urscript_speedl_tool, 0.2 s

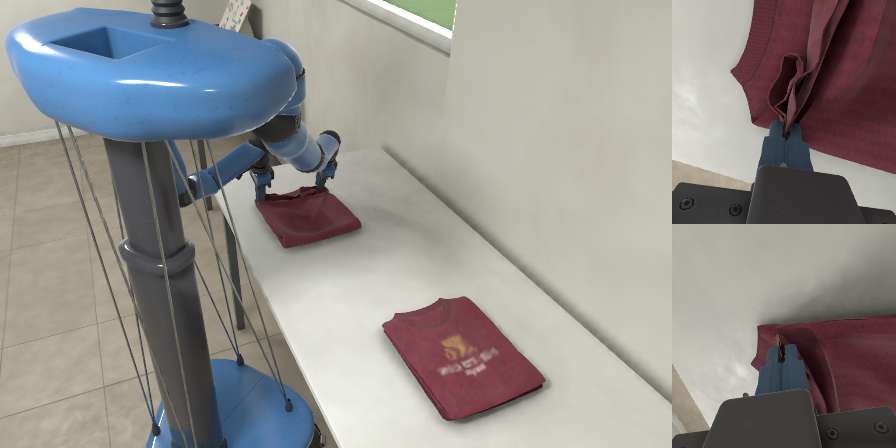R -44 1001 1733, -15 93 34, 38 37 -85, 4. L -254 1003 1635, -7 98 16, 41 17 -90, 5. Base. Camera 1050, 1 56 83, 100 -2 0

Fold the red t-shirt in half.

speedl(in_tool([0.000, 0.000, 0.000, 0.00, 0.00, 0.00]), a=5) # right
rq_move(238) # right
speedl(in_tool([0.000, 0.000, 0.000, 0.00, 0.00, 0.00]), a=5) # left
rq_move(240) # left
set_base([0.000, 0.000, 0.00])
